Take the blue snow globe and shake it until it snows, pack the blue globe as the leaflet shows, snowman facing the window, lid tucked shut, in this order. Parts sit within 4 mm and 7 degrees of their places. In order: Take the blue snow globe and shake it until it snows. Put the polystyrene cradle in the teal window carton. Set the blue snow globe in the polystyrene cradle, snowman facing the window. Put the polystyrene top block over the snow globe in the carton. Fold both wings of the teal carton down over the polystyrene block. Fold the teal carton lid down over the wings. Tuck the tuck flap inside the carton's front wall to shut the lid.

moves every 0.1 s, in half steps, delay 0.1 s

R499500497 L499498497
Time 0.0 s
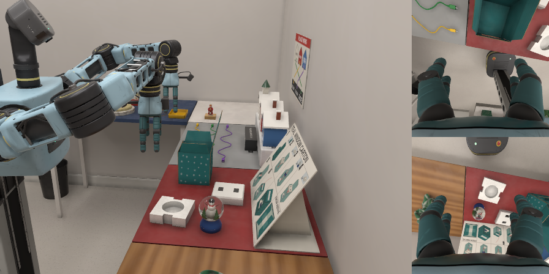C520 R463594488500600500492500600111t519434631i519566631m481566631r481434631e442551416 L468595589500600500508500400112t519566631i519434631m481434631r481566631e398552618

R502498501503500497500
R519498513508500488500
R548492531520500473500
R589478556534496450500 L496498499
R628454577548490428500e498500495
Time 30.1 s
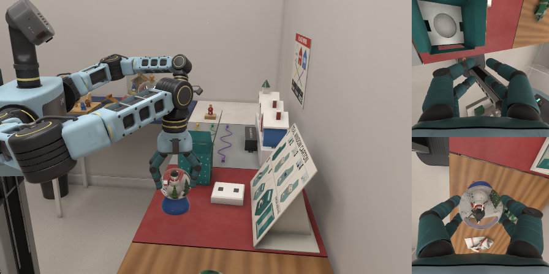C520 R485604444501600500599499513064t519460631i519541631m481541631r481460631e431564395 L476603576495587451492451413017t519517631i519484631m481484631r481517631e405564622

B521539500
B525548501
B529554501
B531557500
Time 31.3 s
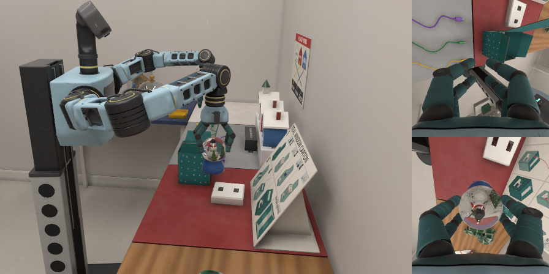C520 R510604503500600499599500513064t519460631i519541631m481541631r481460631e455564449 L501604634495587450492450414017t519517631i519484631m481484631r481517631e428564677

hold
hold
hold
hold
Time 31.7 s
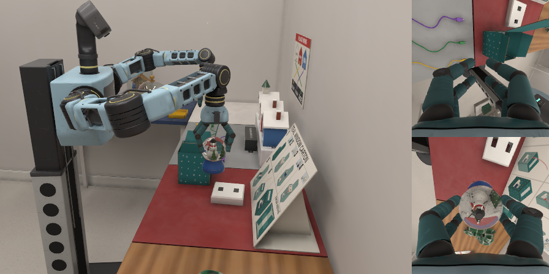C520 R510604502500600500599500513064t519460631i519541631m481541631r481460631e455564451 L501604633495587451492450414017t519517631i519484631m481484631r481517631e429564678

hold
hold
hold
hold
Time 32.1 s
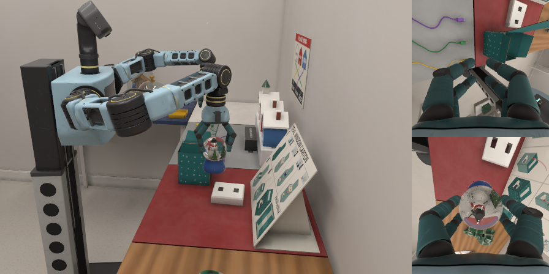C520 R510604503500600499599500513064t519460631i519541631m481541631r481460631e455564451 L501604634495587450492450414017t519517631i519484631m481484631r481517631e429564678

hold
hold
R496462507500498500500 Lt500496500i500505500m500505500r500495500
R491432520500496500500
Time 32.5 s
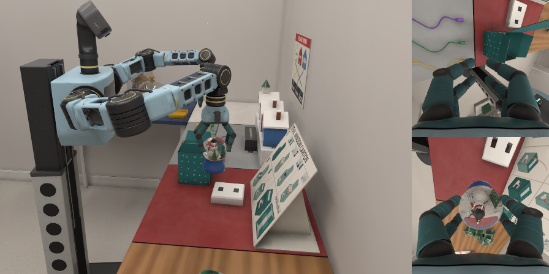C520 R510603503500600500599500513064t519460631i519541631m481541631r481460631e455563451 L501604634495587450492450414015t519516631i519484631m481485631r481516631e429564678

R483428562500486500500 Lt500496500i500505500m500505500r500495500
R474452605500478500500 Lt500499500i500502499m500503499r500498499
R467476639500470500500 Lt500495498i500509496m500509496r500491496
R464490653500466500500e552476583 Lt500499500i500504499m500504499r500496499
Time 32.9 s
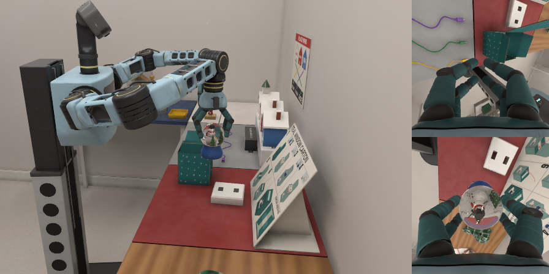C520 R507594516500600499597500523064t519460631i519541631m481541631r481460631e461559458 L501604634495587451492450414006t519512630i519490630m481491630r481510630e429564678

R463496657501466498500e550476593 Lt500495498i500509497m500509497r500491497
R461496656501466498500e547478603 Lt500492497i500512495m500512495r500488495
R461496656503466499500e544482612 Lt500502501i500496502m500497501r500503501
R461496656503464499500e539486621 Lt500502502m500495502r500504502
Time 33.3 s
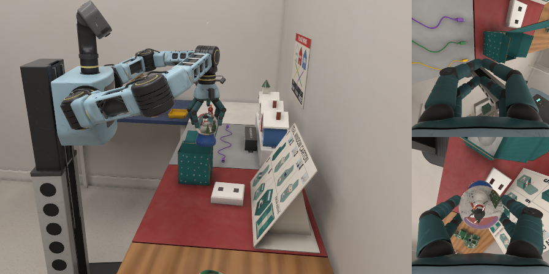C520 R503594538501600499592500539064t519460631i519541631m481541631r481460631e467556470 L501604634495587451492450414000t519508629i519496628m481494629r481506629e429564678

R463498657503464499500e530488627
R464500655503464499500e522490632 Li500496501
R466508643502468501500e512496625
R469518622503472499500
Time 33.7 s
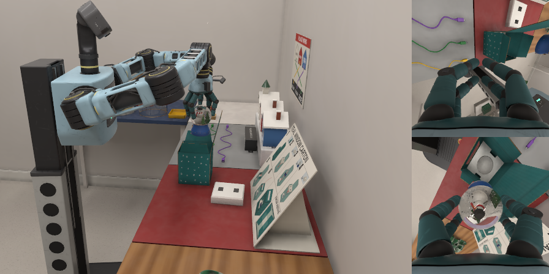C520 R497594566501600499581500558064t519460631i519541631m481541631r481460631e473553495 L501604634495587450492450414005t519511631i519490631m481490631r481510631e429564678

R476536583503482499500
R487546544
R494538513
hold
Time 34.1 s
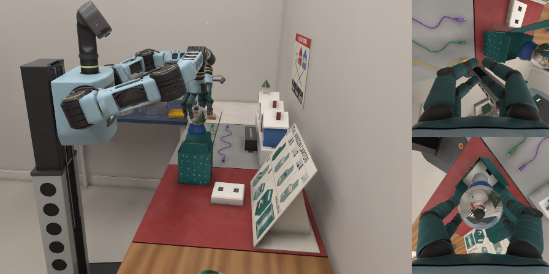C520 R494601577501600500577500564064t519460631i519541631m481541631r481460631e474556503 L501604634495587450492450414005t519511631i519489631m481490631r481510631e429564678

hold
hold
R498498499
hold
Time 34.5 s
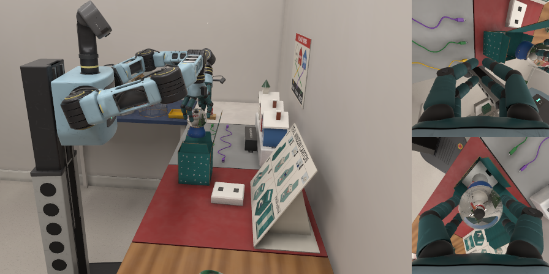C520 R494602577501600500577499564064t519460631i519541631m481541631r481460631e474556503 L501604634495587450492450414005t519511631i519489631m481490631r481510631e429564678

hold
hold
R498496493 L498498493
hold
R498496493
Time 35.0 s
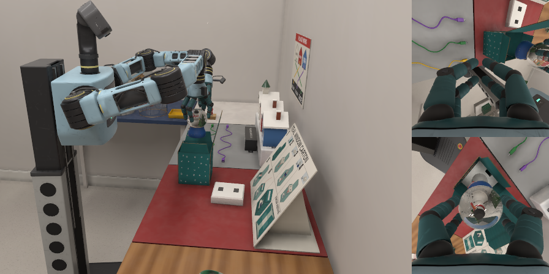C520 R495602577501600500577499564064t519460631i519541631m481541631r481460631e474557503 L501604634495587450492450414005t519511631i519489631m481490631r481510631e429564678

hold
L497498497
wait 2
R496534499500498500500
R494572500
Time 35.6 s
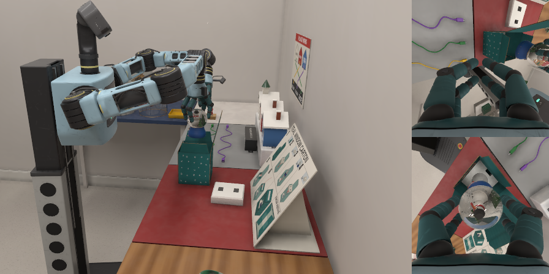C520 R495602576501600500577499564064t519460631i519541631m481541631r481460631e475557502 L501604634495587450492450414005t519511631i519489631m481490631r481510631e429564678

R494608500
R496622499
R497628497
R495624496
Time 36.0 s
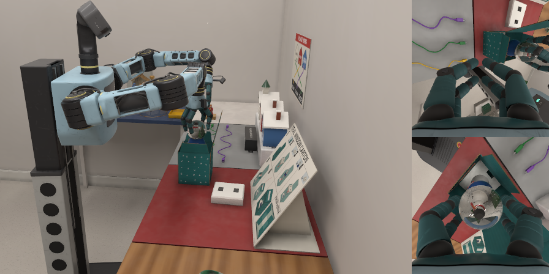C520 R494619577501600500576499565064t519460631i519541631m481541631r481460631e477565502 L501604634495587450492450414005t519511631i519489631m481490631r481510631e429564678

R495606496
R494580498
R496548499
hold
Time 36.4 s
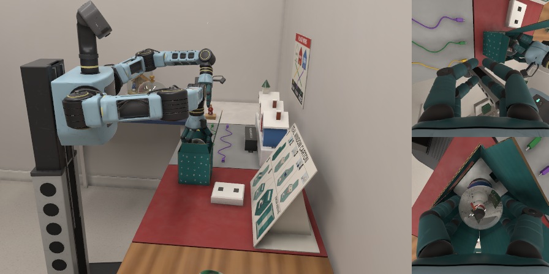C520 R494636577501600500576500565064t519460631i519541631m481541631r481460631e477573502 L501604634495587450492450414005t519511631i519489631m481490631r481510631e429564678

hold
hold
hold
hold
hold
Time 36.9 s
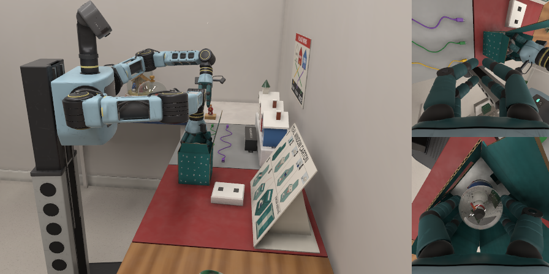C520 R494638577501600500576499565064t519460631i519541631m481541631r481460631e477573502 L501604634495587450492450414005t519511631i519489631m481490631r481510631e429564678

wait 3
R497498497
R499502497500504500500
R499508497500506500500
R499510497500508500500
R499512497
R499512497
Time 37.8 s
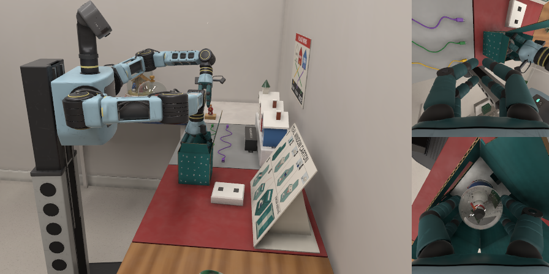C520 R494640577501600500578500562064t519460631i519541631m481541631r481460631e477574502 L501604634495587450492450414005t519511631i519489631m481490631r481510631e429564678

R499512497
R497512497
R497512497
R496512499
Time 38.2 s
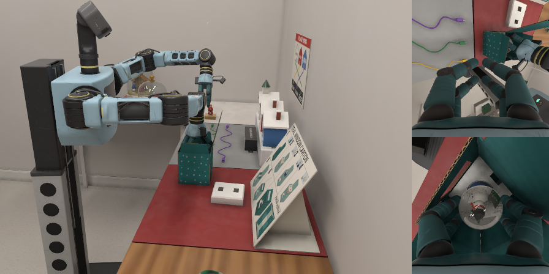C520 R494642577501600500579499562064t519460631i519541631m481541631r481460631e477575503 L501604634495587450492450414005t519511631i519489631m481490631r481510631e429564678

R496512499
R496510499
R499510497
R499506497
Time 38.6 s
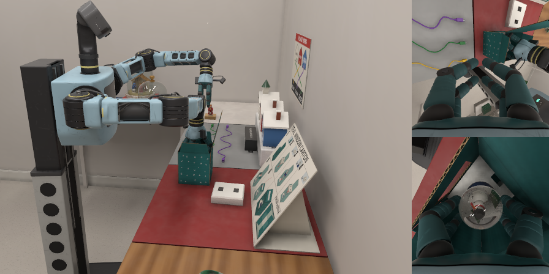C520 R494645577501600500579500562064t519460631i519541631m481541631r481460631e477576503 L501604634495587450492450414005t519511631i519489631m481490631r481510631e429564678

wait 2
R497502497t500521496i500467493m500467493r500532493
Rt500510500i500485499m500485499r500515499
Rt500499500i500501500m500501500r500499500
Rt500497500i500503500m500503500r500497500
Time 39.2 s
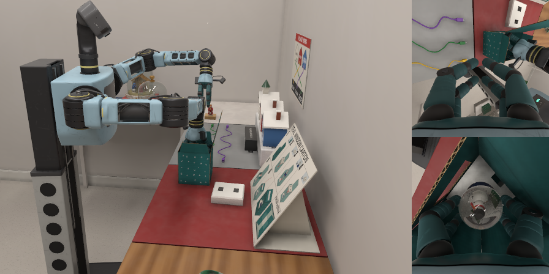C520 R494646577501600500579499562068t519459631i519543631m481543631r481459631e477577503 L501604634495587450492450414005t519511631i519489631m481490631r481510631e429564678

Rt500496500i500504500m500504500r500496500
Rt500496500i500503500m500503500r500496500
hold
R498498499i500499500m500500499
Rt499499500i500499500m500499500
R498480499
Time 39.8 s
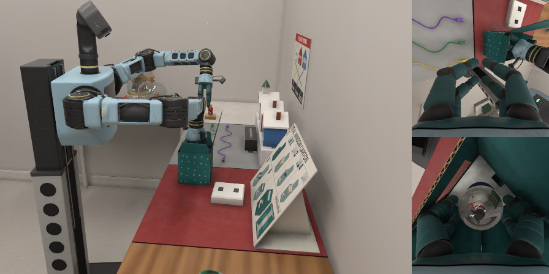C520 R494646577501600500579500562074t519455631i519545631m481546631r481455631e477577503 L501604634495587450492450414005t519511631i519489631m481490631r481510631e429564678

R499456497
R499426497
R499406497
R497420497m500501500
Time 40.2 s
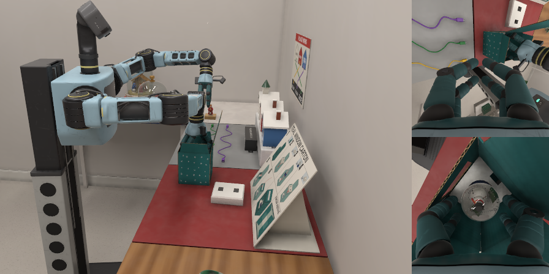C520 R494637577501600500579499562074t518454631i519545631m481545631r481454631e477573502 L501604634495587450492450414005t519511631i519489631m481490631r481510631e429564678

R497448497
hold
hold
hold
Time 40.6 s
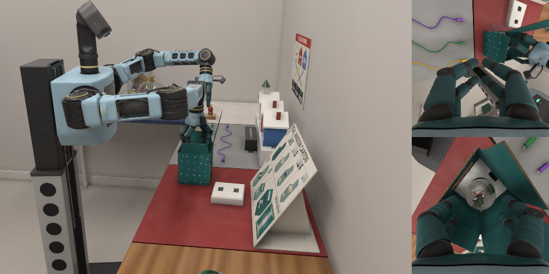C520 R494630577501600500579499562074t518454631i519545631m481546631r481454631e477570502 L501604634495587450492450414005t519511631i519489631m481490631r481510631e429564678

R498460499t500504501i500498500m500498500r500502500e497476503
R498420495500502500500t500513501i500488500m500488500r500512500
R492384474504508499500t500513500
R483378444508516503500t500511500i500489500m500488500r500512500
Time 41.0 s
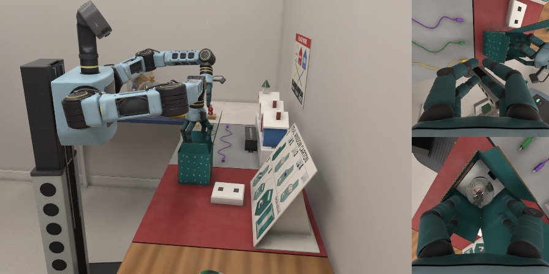C520 R494621576501600501579499561056t518465631i519537631m481538631r481462631e476565501 L501604634495587450492450414005t519511631i519489631m481490631r481510631e429564678

R473408400513526505500i500495500m500495500r500505500
R471446363519536506500t500504500i500495500m500495500r500505500
R487478341525550508500
R513492338528562510500t500508498i500488498m500488498r500512498
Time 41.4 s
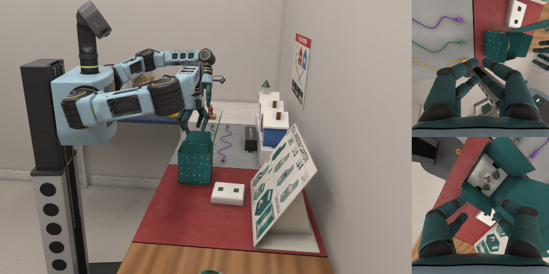C520 R490609558500599510589495546044t518471631i519531631m481531631r481469631e472562478 L501604634495587450492450414005t519511631i519489631m481490631r481510631e429564678

R558500361532568513500t500503499i500496499m500496499r500504499e434530355
R602502395533570514500t500499500i500499500m500499500r500501500
R637504439532566513500i500503501m500503501r500497501
R652510476526558509500
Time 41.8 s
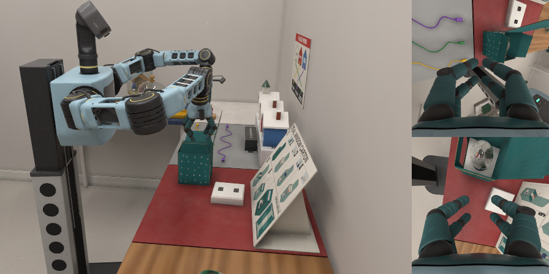C520 R503609540501596529599497510038t518472631i519527631m481527631r481473631e464567460 L501604633495587450492450414005t519511631i519489631m481490631r481510631e429564678

R644540501521546505500
R619578511516536503500i500501500
R577618510511524499500
R539644503
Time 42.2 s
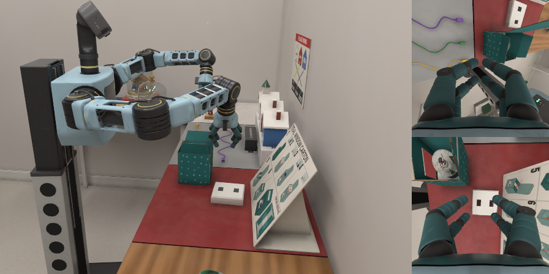C520 R524618541504592538599501487040t518472631i519528631m481528631r481472631e468573465 L501604634495587450492450414005t519511631i519489631m481490631r481510631e429564678

R513654500
R501650498e502556507
R498626499
R496600499
